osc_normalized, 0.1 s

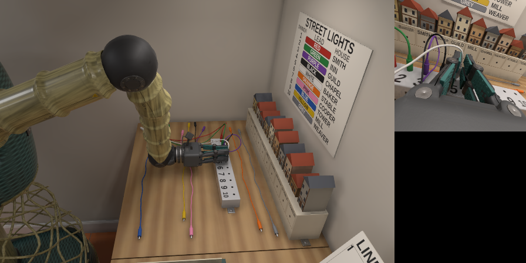R 839 -200 82, 97 -25 0, -25 -97 -1, 9. Base. Camera 483 -939 718, 27 79 -55, 95 -32 1

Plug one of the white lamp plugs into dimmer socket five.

[0.005, 0.002, -0.014, 0.000, 0.000, 0.000, 0.99, 0.000, 0.000, 0.000]
